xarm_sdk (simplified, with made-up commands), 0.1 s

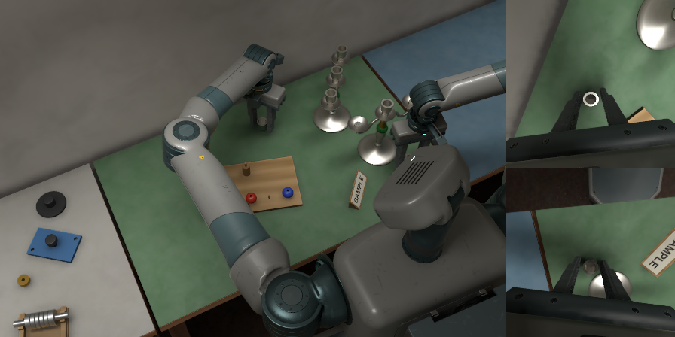R 432 -275 26, 0 0 -100, 17 98 0, 45. L 713 39 26, 0 0 -100, -77 -64 0, 43. Base. Camera -280 407 1388, 53 -17 -83, -38 -92 -5
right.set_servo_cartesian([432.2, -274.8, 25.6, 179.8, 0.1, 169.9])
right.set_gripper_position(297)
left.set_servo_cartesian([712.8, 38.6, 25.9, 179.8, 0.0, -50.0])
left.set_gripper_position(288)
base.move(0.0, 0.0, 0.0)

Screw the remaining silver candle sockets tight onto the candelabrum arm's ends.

right.set_servo_cartesian([432.3, -274.6, 25.6, 179.7, 0.0, 169.9])
right.set_gripper_position(31)
left.set_servo_cartesian([712.1, 38.8, 25.8, 179.8, -0.1, -50.0])
left.set_gripper_position(22)
